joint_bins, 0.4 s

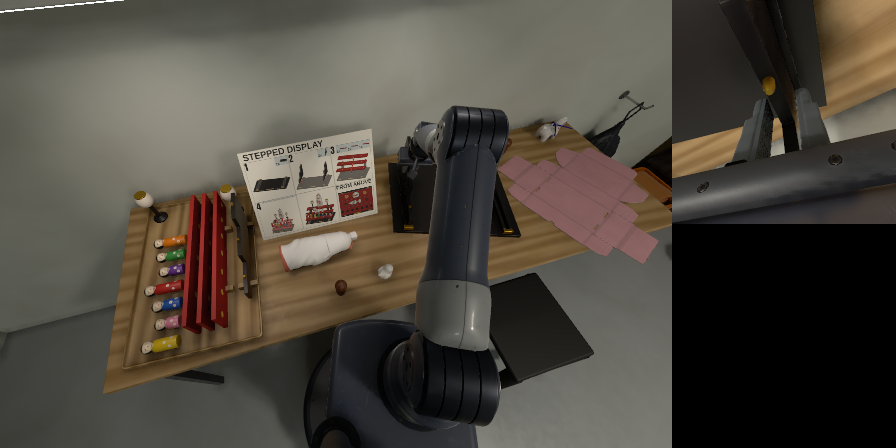R joints 3 69 54 4 37 -9, 734 -27 109, 34 2 -94, -6 100 0, 24. Torso joints 573. Base. Head 6 57. Camera 12 161 825, 54 6 -84, 10 -99 0

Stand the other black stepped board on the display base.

126 84 169 131 130 127 55 128 128 128 128 128 128
